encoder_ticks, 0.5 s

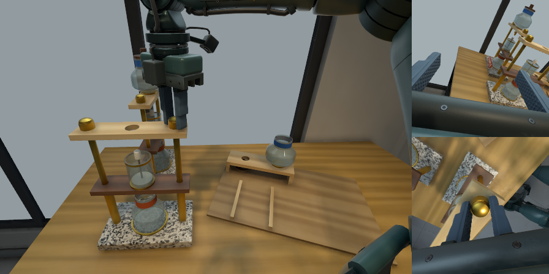R joints 143 27 -125 86 -45 90 113, 456 -158 304, 0 0 -100, -93 -36 0, 26. L joints -1 34 37 142 -99 65 0, 399 275 269, 84 -54 -7, -52 -84 16, 110. Torso joints 257. Base. Head -28 29. Camera 110 -43 462, 78 -41 -48, -47 -88 0
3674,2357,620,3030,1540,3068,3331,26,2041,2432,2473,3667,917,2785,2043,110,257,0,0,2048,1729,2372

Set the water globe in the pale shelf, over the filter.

3680,2351,625,3010,1547,3088,3329,38,2041,2431,2474,3668,918,2785,2042,110,257,0,0,2048,1731,2373
